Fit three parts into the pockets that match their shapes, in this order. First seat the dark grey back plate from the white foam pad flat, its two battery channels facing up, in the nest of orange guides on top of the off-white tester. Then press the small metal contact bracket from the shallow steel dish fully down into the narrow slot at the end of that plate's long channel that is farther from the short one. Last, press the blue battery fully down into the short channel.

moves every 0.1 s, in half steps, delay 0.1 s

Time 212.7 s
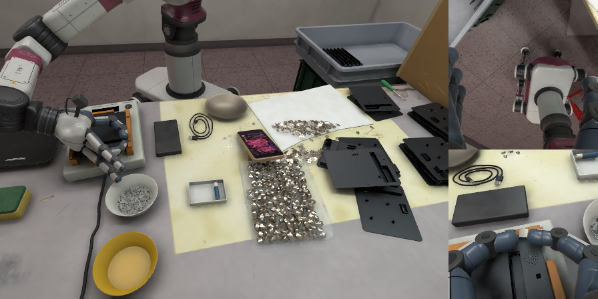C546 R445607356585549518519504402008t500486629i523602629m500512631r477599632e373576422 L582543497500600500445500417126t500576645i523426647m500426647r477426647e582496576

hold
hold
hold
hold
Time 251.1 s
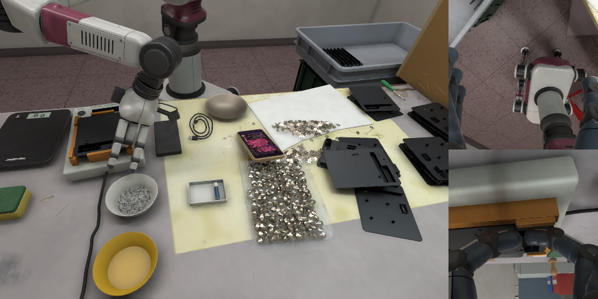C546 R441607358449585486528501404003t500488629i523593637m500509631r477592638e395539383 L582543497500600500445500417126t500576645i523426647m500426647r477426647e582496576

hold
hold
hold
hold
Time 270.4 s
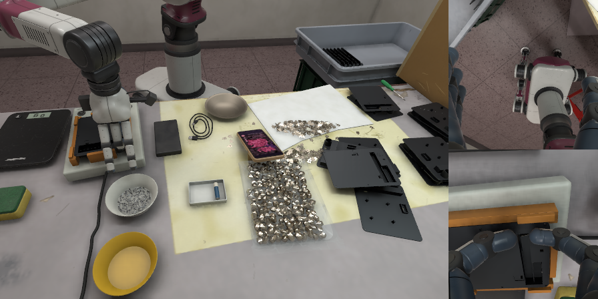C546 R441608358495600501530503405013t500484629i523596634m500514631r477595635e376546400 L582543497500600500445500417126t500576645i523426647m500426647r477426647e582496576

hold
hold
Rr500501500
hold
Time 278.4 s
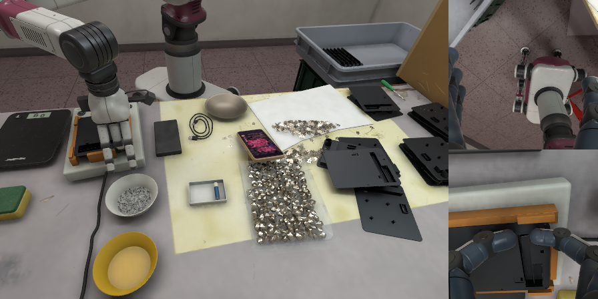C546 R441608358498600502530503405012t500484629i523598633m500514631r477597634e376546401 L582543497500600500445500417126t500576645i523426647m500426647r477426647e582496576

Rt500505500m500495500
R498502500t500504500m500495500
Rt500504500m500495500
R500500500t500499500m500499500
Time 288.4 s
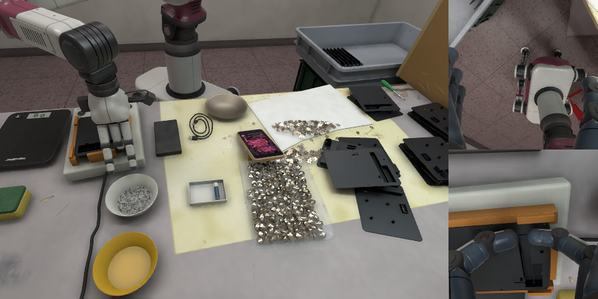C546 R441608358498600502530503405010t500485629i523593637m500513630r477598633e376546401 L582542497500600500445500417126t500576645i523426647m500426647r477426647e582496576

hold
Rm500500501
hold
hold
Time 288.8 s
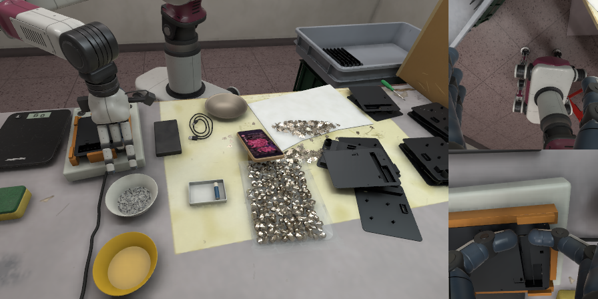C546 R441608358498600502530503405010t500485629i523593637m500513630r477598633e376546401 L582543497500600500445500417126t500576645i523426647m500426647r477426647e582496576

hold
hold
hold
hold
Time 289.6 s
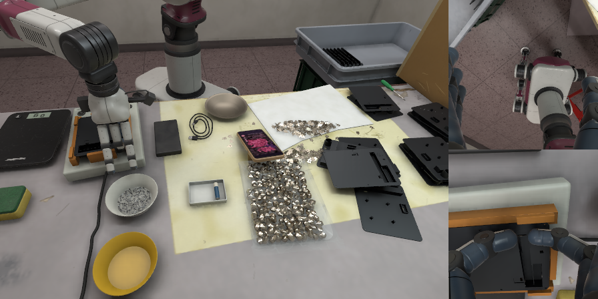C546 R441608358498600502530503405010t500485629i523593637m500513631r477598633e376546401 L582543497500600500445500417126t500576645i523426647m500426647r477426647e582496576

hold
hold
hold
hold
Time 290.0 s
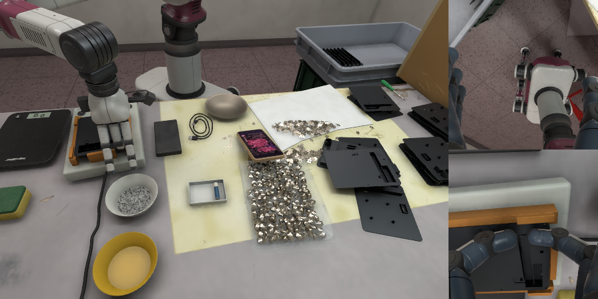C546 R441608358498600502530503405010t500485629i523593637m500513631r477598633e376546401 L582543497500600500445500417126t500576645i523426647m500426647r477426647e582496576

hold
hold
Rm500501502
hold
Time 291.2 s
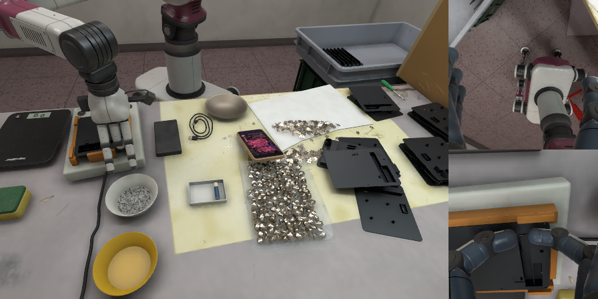C546 R441608358498600502530503405011t500485629i523593637m500513632r477598633e376546401 L582543497500600500445500417126t500576645i523426647m500426647r477426647e582496576

R495496510i500504497m500500499r500502499
R493498516t500501500i500506495r500503497
R491500517r500503497
R493502512i500504496m500500499r500504496
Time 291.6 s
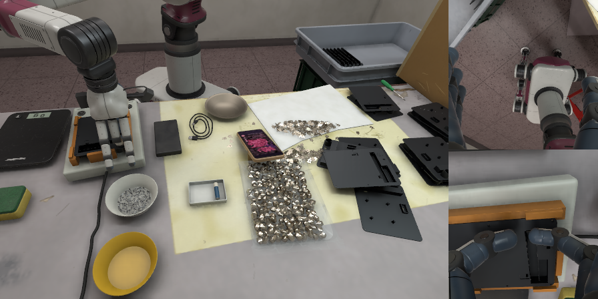C546 R439607361498600502530503405011t500485629i523596635m500513631r477598633e374547404 L582542497500600500445500417126t500576645i523426647m500426647r477426647e582496576

R498504504r500504496
R500506500i500504496r500503498
Ri500504497
R500504500r500504496
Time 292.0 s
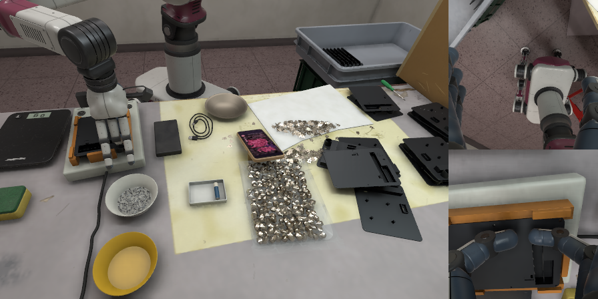C546 R439608361498600502530503405010t500485629i523596635m500513631r477600632e374547404 L582543497500600500445500417126t500576645i523426647m500426647r477426647e582496576

hold
Ri500504496
Ri500504496
R500502500
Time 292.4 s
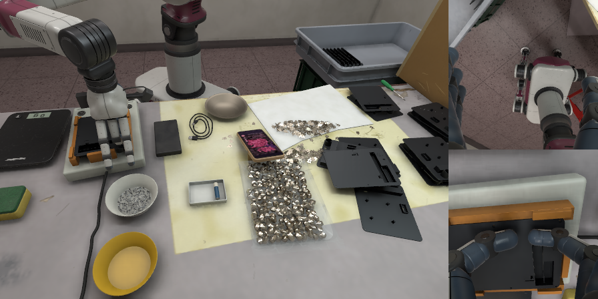C546 R439608361498600502530503405010t500485629i523599633m500513630r477602629e374547404 L582543497500600500445500417126t500576645i523426647m500426647r477426647e582496576

Ri500503498m500501501
hold
Ri500504496
Ri500502498
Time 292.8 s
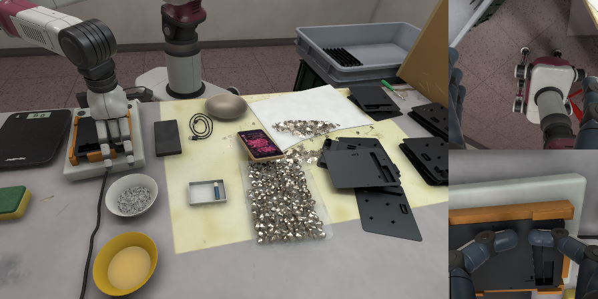C546 R439608361498600502530503405010t500485629i523601631m500512630r477602629e374547404 L582543497500600500445500417126t500576645i523426647m500426647r477426647e582496576

Rm500501502
hold
Rm500502502
hold
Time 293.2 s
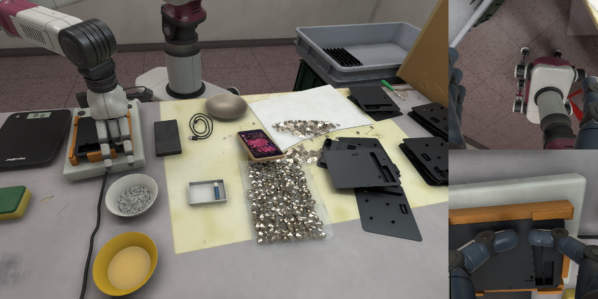C546 R439608361498600502530503405009t500485629i523602629m500512630r477602629e374547404 L582543497500600500445500417126t500576645i523426647m500426647r477426647e582496576

hold
hold
hold
hold
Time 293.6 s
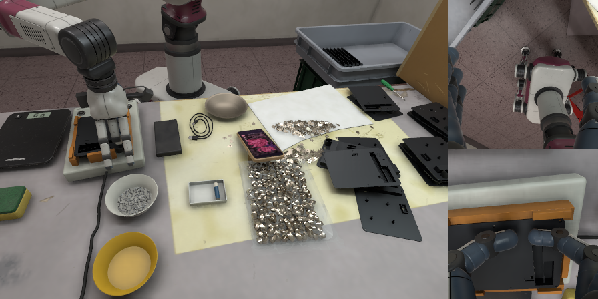C546 R439608361498600502530503405010t500485629i523602629m500512630r477602629e374547404 L582543497500600500445500417126t500576645i523426647m500426647r477426647e582496576

hold
hold
Rm500503502
hold
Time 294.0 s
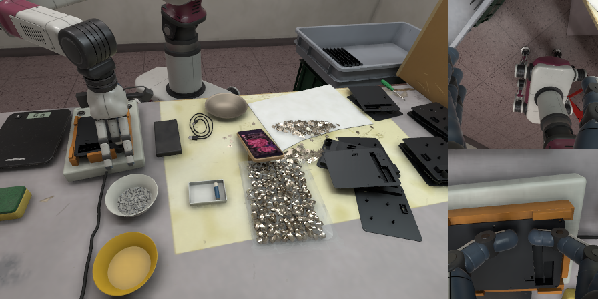C546 R439608361498600502530503405010t500485629i523602629m500513630r477602629e374547404 L582543497500600500445500417126t500576645i523426647m500426647r477426647e582496576

hold
hold
hold
hold
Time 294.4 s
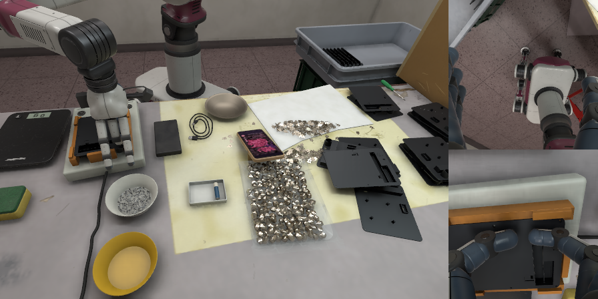C546 R439608361498600502530503405010t500485629i523602629m500513630r477602629e374547404 L582543497500600500445500417126t500576645i523426647m500426647r477426647e582496576

hold
hold
hold
hold
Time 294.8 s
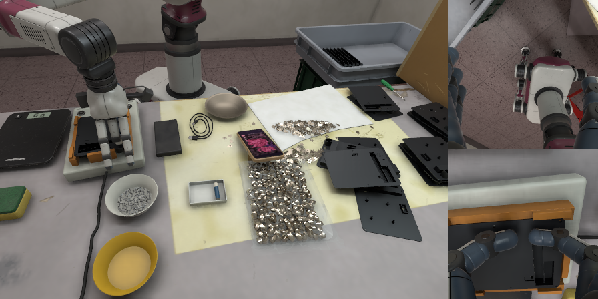C546 R439608361498600502530503405010t500485629i523602629m500513630r477602629e374547404 L582543497500600500445500417126t500576645i523426647m500426647r477426647e582496576

hold
hold
hold
Rm500503503
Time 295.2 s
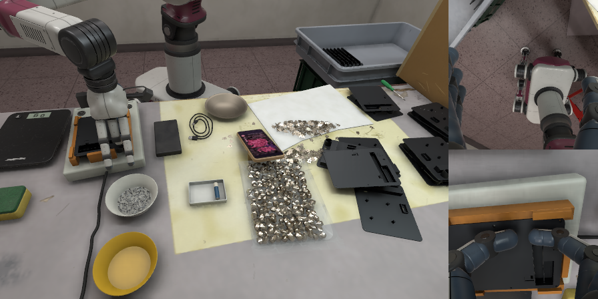C546 R439608361498600502530503405010t500485629i523602629m500513630r477602629e374547404 L582543497500600500445500417126t500576645i523426647m500426647r477426647e582496576

hold
hold
hold
Rm500503502
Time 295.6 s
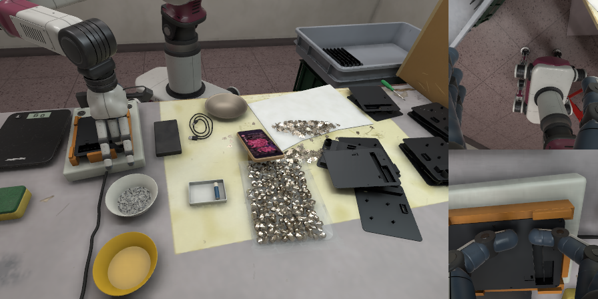C546 R439608361498600502530503405010t500485629i523602629m500513631r477602629e374547404 L582543497500600500445500417126t500576645i523426647m500426647r477426647e582496576

hold
hold
hold
hold
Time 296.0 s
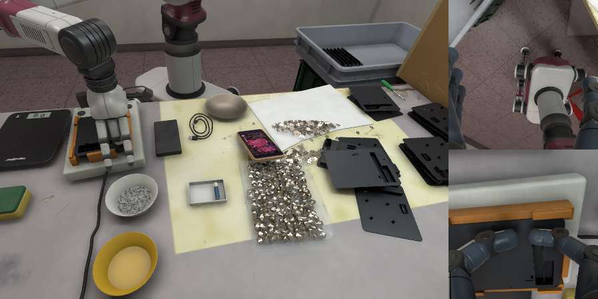C546 R439608361498600502530503405010t500485629i523602629m500513631r477602629e374547404 L582543497500600500445500417126t500576645i523426647m500426647r477426647e582496576

hold
hold
hold
hold
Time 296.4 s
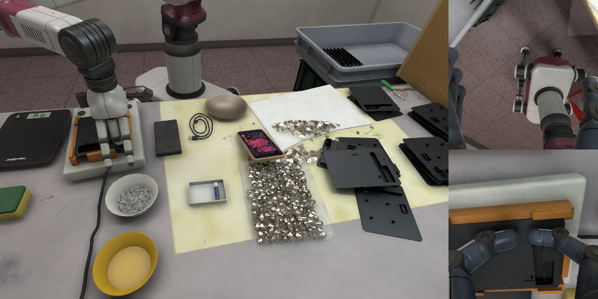C546 R439608361498600502530503405010t500485629i523602629m500513631r477602629e374547404 L582543497500600500445500417126t500576645i523426647m500426647r477426647e582496576

hold
hold
hold
hold
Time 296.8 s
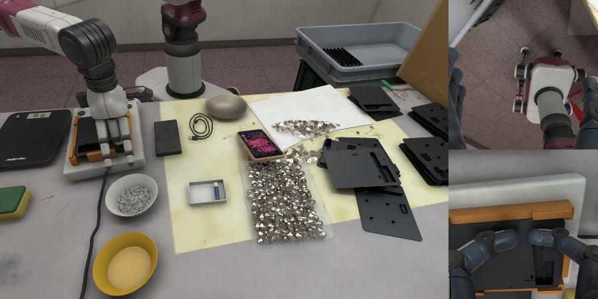C546 R439608361498600502530503405010t500485629i523602629m500513631r477602629e374547404 L582543497500600500445500417126t500576645i523426647m500426647r477426647e582496576

hold
R500506500
hold
Rm500503502
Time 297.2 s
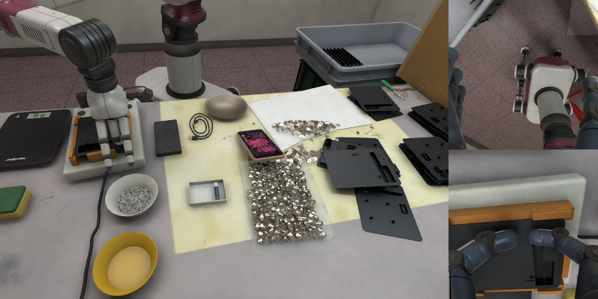C546 R439608361498600502530502405010t500485629i523602629m500513631r477602629e373547404 L582542497500600500445500417126t500576645i523426647m500426647r477426647e582496576

hold
Rt500500499
hold
hold
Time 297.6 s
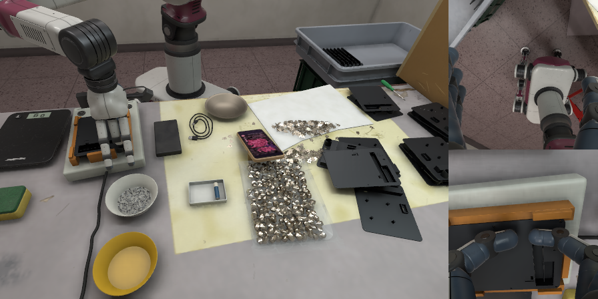C546 R439608361498600502530502405010t500486629i523602629m500513630r477602629e373547404 L582543497500600500445500417126t500576645i523426647m500426647r477426647e582496576

hold
hold
hold
hold
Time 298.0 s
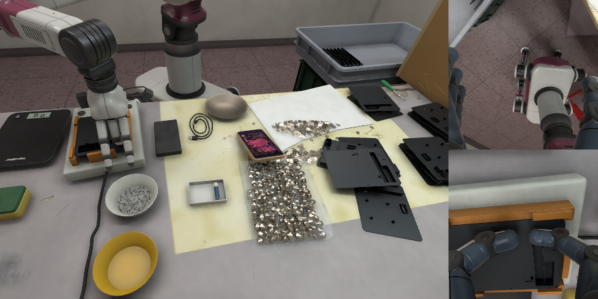C546 R439608361498600502530502405010t500485628i523602629m500513630r477602629e373547404 L582543497500600500445500417126t500576645i523426647m500426647r477426647e582496576

R500498498
R500490496
R503482486
R505476476m500499499
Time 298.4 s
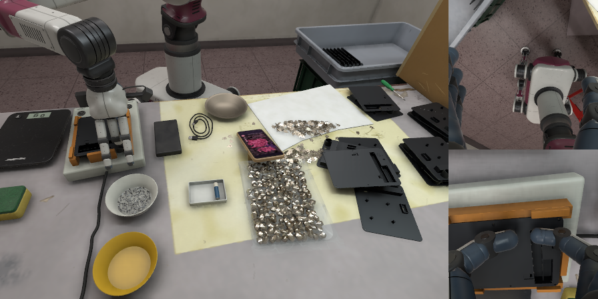C546 R439606360498600502530503405012t500485628i523602629m500515632r477602629e374547404 L582542497500600500445500417126t500576645i523426647m500426647r477426647e582496576

R505482482
R501494492m500498499
hold
Rm500499499
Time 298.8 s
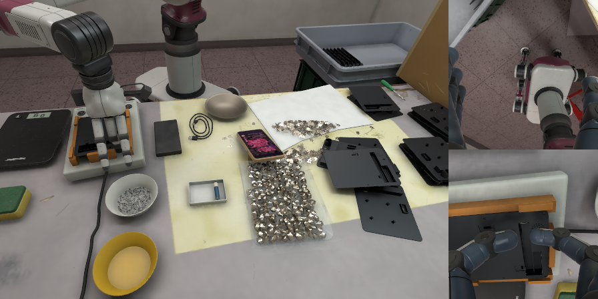C546 R439604358498600502530503405011t500486628i523602629m500514631r477602629e375546402 L582542497500600500445500417126t500576645i523426647m500426647r477426647e582496576

Rt500500501
hold
hold
hold
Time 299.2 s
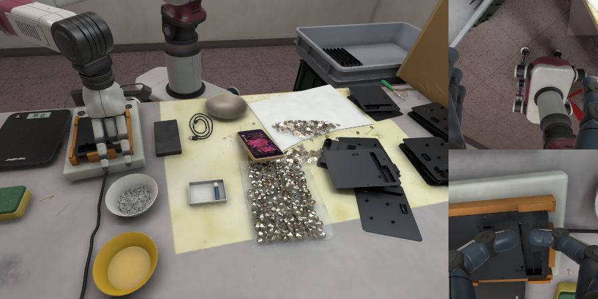C546 R439604358498600502530503405010t500485629i523602629m500513630r477602629e375546402 L582542497500600500445500417126t500576645i523426647m500426647r477426647e582496576

hold
hold
hold
hold
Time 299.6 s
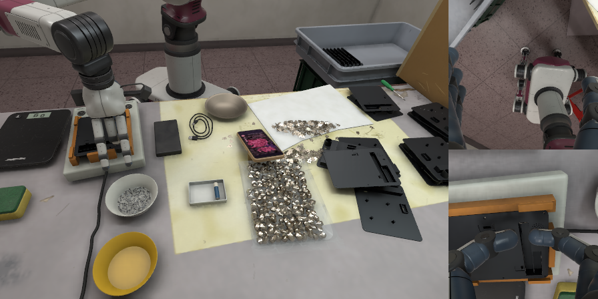C546 R439604358498600502530503405010t500485629i523602629m500513630r477602629e375546402 L582542497500600500445500417126t500576645i523426647m500426647r477426647e582496576

hold
hold
hold
hold
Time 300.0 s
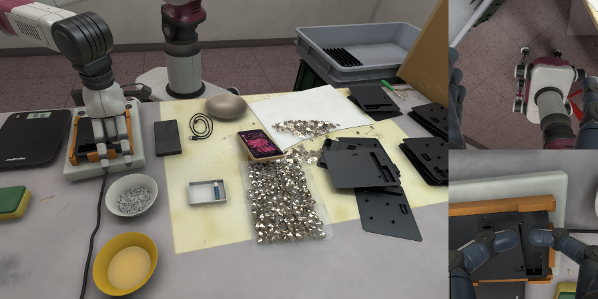C546 R439604358498600502530503405010t500485629i523602629m500513630r477602629e375546402 L582542497500600500445500417126t500576645i523426647m500426647r477426647e582496576

hold
hold
hold
hold
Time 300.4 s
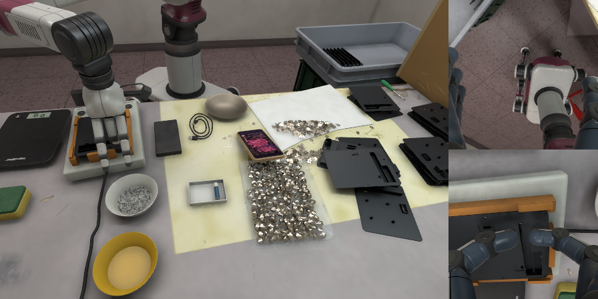C546 R439604358498600502530503405010t500485629i523602629m500513630r477602629e375546402 L582542497500600500445500417126t500576645i523426647m500426647r477426647e582496576

hold
hold
hold
hold
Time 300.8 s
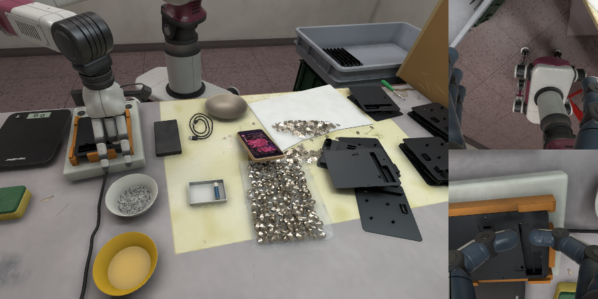C546 R439604358498600502530503405010t500485629i523602629m500513630r477602629e375546402 L582543497500600500445500417126t500576645i523426647m500426647r477426647e582496576

hold
hold
hold
hold
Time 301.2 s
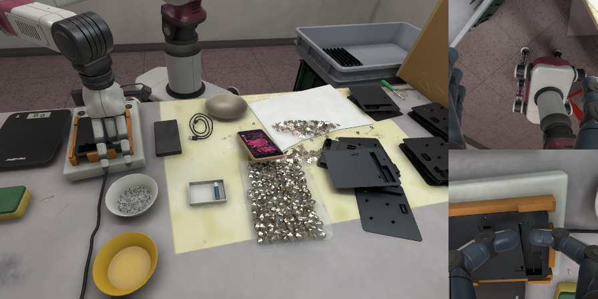C546 R439604358498600502530503405010t500485629i523602629m500513630r477602629e375546402 L582543497500600500445500417126t500576645i523426647m500426647r477426647e582496576

hold
hold
hold
hold
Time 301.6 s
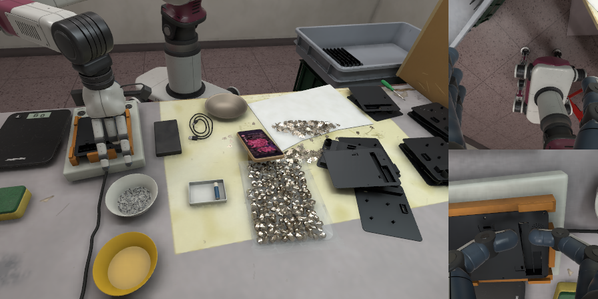C546 R439604358498600502530503405010t500485629i523602629m500513630r477602629e375546402 L582543497500600500445500417126t500576645i523426647m500426647r477426647e582496576

hold
hold
hold
hold
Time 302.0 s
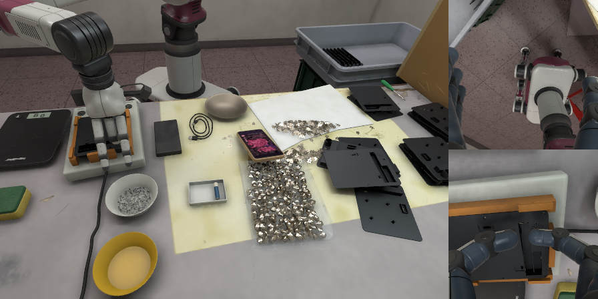C546 R439604358498600502530503405010t500485629i523602629m500513630r477602629e375546402 L582543497500600500445500417126t500576645i523426647m500426647r477426647e582496576

hold
hold
hold
hold
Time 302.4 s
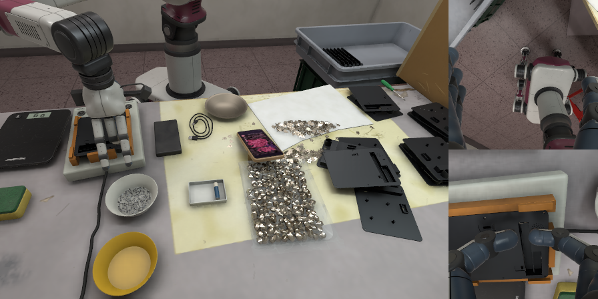C546 R439604358498600502530503405010t500485629i523602629m500513630r477602629e375546402 L582543497500600500445500417126t500576645i523426647m500426647r477426647e582496576

hold
hold
hold
hold
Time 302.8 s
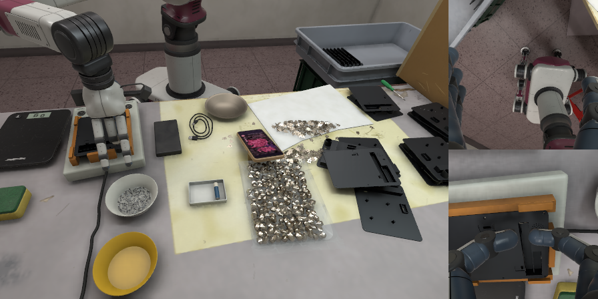C546 R439604358498600502530503405010t500485629i523602629m500513630r477602629e375546402 L582543497500600500445500417126t500576645i523426647m500426647r477426647e582496576

hold
hold
hold
hold
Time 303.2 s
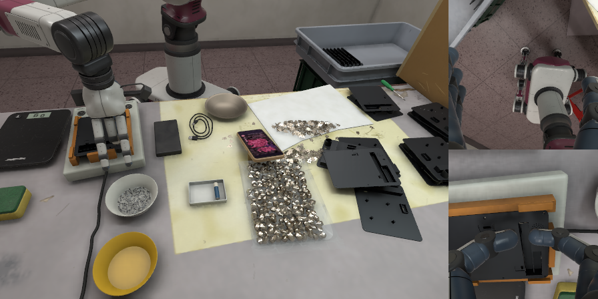C546 R439604358498600502530503405010t500485629i523602629m500513630r477602629e375546402 L582543497500600500445500417126t500576645i523426647m500426647r477426647e582496576

hold
hold
hold
hold
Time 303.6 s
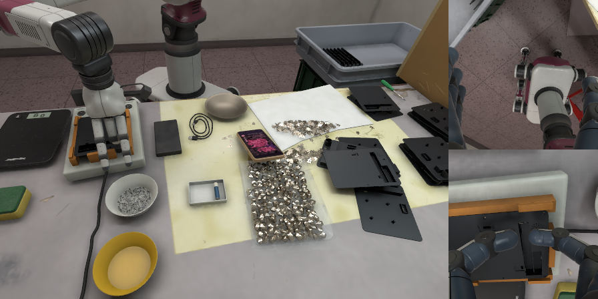C546 R439604358498600502530503405010t500485629i523602629m500513630r477602629e375546402 L582543497500600500445500417126t500576645i523426647m500426647r477426647e582496576

hold
hold
hold
hold
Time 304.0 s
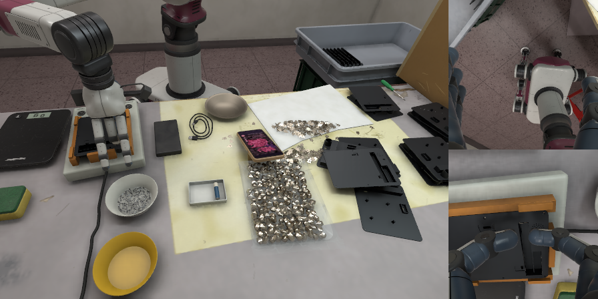C546 R439604358498600502530503405010t500485629i523602629m500513630r477602629e375546402 L582543497500600500445500417126t500576645i523426647m500426647r477426647e582496576

hold
hold
R516484493498544500500t500498500m500501500
R533468484496588500500
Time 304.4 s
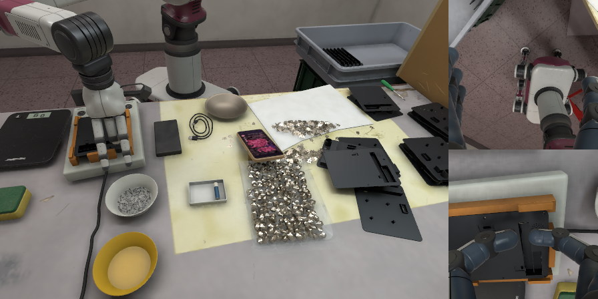C546 R440603357498600502519502402010t500485629i523602629m500513630r477602629e376546401 L582542497500600500445500417126t500576645i523426647m500426647r477426647e582496576

R541466481496610502500
R541474481496610502500m500501500
R543484481496610502500
R543494481498610504500
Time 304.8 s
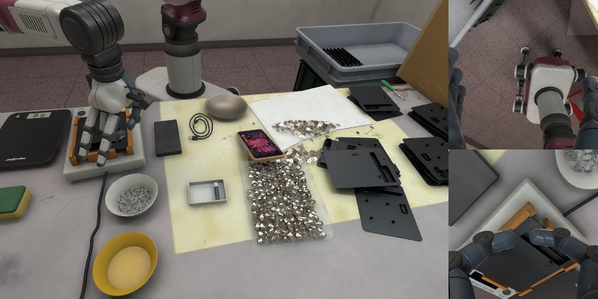C546 R450597353498600500436499423013t500484629i523602629m500514630r477602629e382544394 L582542497500600500445500417126t500576645i523426647m500426647r477426647e582496576

R543498481498612504500
R543500479496612504500
R543500479496610504500
R543502479498610504500
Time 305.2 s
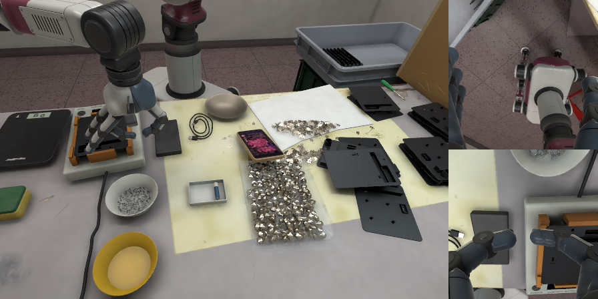C546 R458597349496600501402496482013t500484629i523602629m500515630r477602629e390540386 L582542497500600500445500417126t500576645i523426647m500426647r477426647e582496576

R543502479500610504500
R543502481500610504500
R543500481502612504500
R541500479504612504500
